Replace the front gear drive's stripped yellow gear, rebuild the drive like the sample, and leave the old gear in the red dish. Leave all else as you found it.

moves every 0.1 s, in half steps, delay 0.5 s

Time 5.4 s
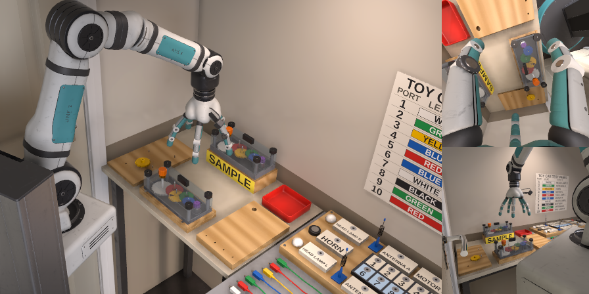C535 R498722569500600500411500546158t500410647i585472647m553573647r447573647l415472647e431615507

R492502500500504500500t500503500i497501500m498498500r502498500l503501500
R486506503500510500500t500506500i494502500m496495500r504495500l506502500
R484508503500516500500t500509500i491503500m495492500r505492500l509503500
R484508503500522500500t500510500i490503500m494492500r506492500l509503500
R484508503500528500500t500509500i490503500m494492500r506492500l510503500
R484508502500528500500t500507500i490503500m494492500r506492500l510503500
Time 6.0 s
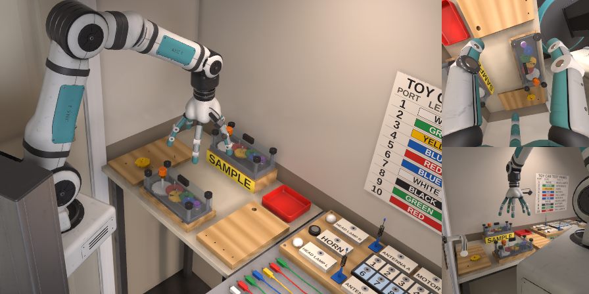C535 R499722570500600500411500546158t500410647i585472647m553573647r447573647l415472647e432615508

R484508502502528500500t500505500i490503500m494491500r506491500l510503500
R484508503502530500500t500505500i490504500m494491500r506491500l510504500
R484508503500530500500t500506500i490504500m494491500r506491500l510504500
R484508503500528500500t500508500i490504500m493491500r507491500l510504500
R484508503500528500500t500508500i489503500m493491500r507491500l511503500
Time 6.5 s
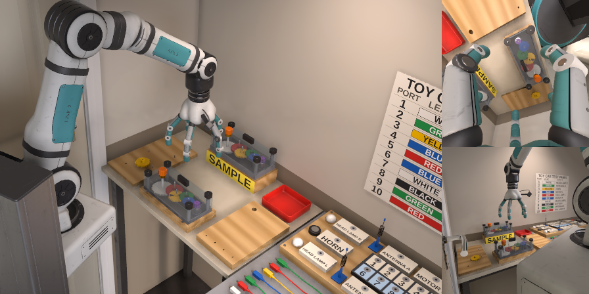C535 R494725571500600499423500563135t500424647i571477647m544561647r456561647l428477647e430615508

R484508503500528500500t500509500i489503500m493491500r507491500l511503500
R484508503500528500500t500509500i489503500m493491500r507491500l511503500
R484508502500528500500t500509500i489504500m493491500r507491500l511504500
R484508502500528500500t500508500i489504500m493490500r507490500l511504500
R484508503502528500500t500509500i488504500m493490500r507490500l512504500
